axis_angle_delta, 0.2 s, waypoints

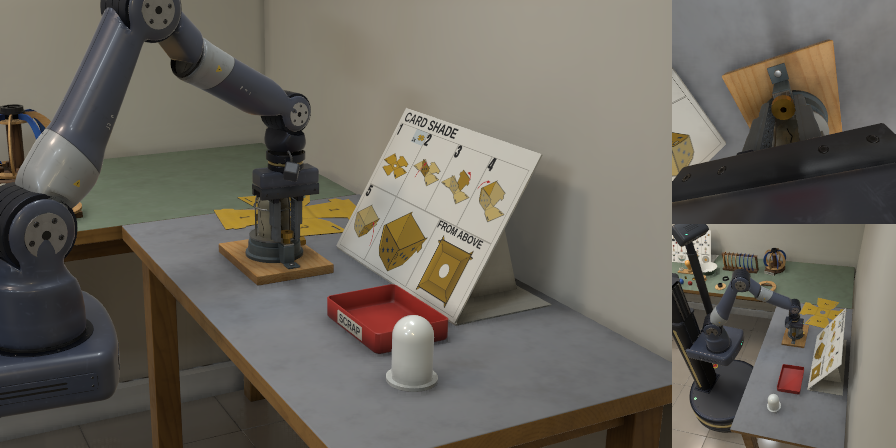R 514 173 73, -1 0 -100, -100 -9 1, 27. Camera -25 -1437 632, 35 89 -30, 93 -37 0

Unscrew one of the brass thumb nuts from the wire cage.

position: -0.5 -1.3 0.0; rotation: 0.11 0.00 0.99 0.5; gripper: 2.6
